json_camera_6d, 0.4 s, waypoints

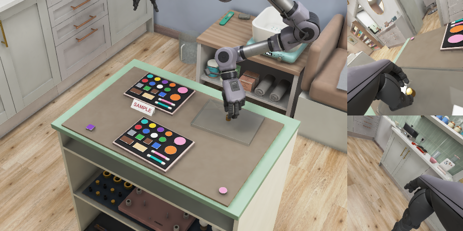R -144 -561 2370, 0 76 65, -97 -15 17, 96, tips 15 -12 123, 26 105 124, 5 106 125, -16 106 122, -40 102 103. L 219 -12 1794, 0 76 65, -30 -62 73, 28, tips 15 -25 124, 22 -68 125, 5 -68 125, -11 -40 66, -27 -37 59. Base. Camera 1222, 0 -76 -65
{"right": {"position": [-0.144, -0.561, 2.370], "rotation": [-0.226, 0.634, -0.739, -0.974, -0.150, 0.169], "gripper": 0.096, "thumb": [0.015, -0.012, 0.123], "index": [0.026, 0.105, 0.124], "middle": [0.005, 0.106, 0.125], "ring": [-0.016, 0.106, 0.122], "little": [-0.040, 0.102, 0.103]}, "left": {"position": [0.219, -0.012, 1.794], "rotation": [-0.955, 0.192, -0.225, -0.296, -0.620, 0.726], "gripper": 0.028, "thumb": [0.015, -0.025, 0.124], "index": [0.022, -0.068, 0.125], "middle": [0.005, -0.068, 0.125], "ring": [-0.011, -0.040, 0.066], "little": [-0.027, -0.037, 0.059]}, "base": [0.000, 0.000, 0.000]}

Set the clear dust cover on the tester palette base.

{"right": {"position": [-0.144, -0.561, 2.370], "rotation": [-0.226, 0.634, -0.739, -0.974, -0.150, 0.169], "gripper": 0.096, "thumb": [0.015, -0.012, 0.123], "index": [0.026, 0.105, 0.124], "middle": [0.005, 0.106, 0.125], "ring": [-0.016, 0.106, 0.122], "little": [-0.040, 0.102, 0.103]}, "left": {"position": [0.219, 0.001, 1.807], "rotation": [-0.955, 0.192, -0.225, -0.296, -0.620, 0.726], "gripper": 0.020, "thumb": [0.015, -0.029, 0.124], "index": [0.022, -0.064, 0.125], "middle": [0.005, -0.063, 0.125], "ring": [-0.011, -0.040, 0.065], "little": [-0.027, -0.037, 0.059]}, "base": [0.000, 0.000, 0.000]}
